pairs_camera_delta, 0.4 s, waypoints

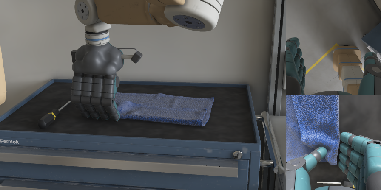R -103 31 1094, 6 92 39, -33 39 -86, 32, tips 0 -31 180, 43 27 183, 14 27 183, -14 27 183, -43 27 183. L -924 42 924, 3 95 32, 82 -20 53, 156, tips 0 97 180, 43 -93 183, 14 -93 183, -14 -93 183, -43 -93 183. Camera 407, -3 -95 -32

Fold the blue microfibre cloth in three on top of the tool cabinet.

R: position x=+2 y=+0 z=+4 rotation rx=-0.1 ry=+0.0 rz=+0.0 grip=-12 thumb thumb_x=+0 thumb_y=+6 thumb_z=+0 index index_x=+0 index_y=-7 index_z=+0 middle middle_x=+0 middle_y=-7 middle_z=+0 ring ring_x=+0 ring_y=-7 ring_z=+0 little little_x=+0 little_y=-7 little_z=+0 | L: position x=+0 y=+0 z=+0
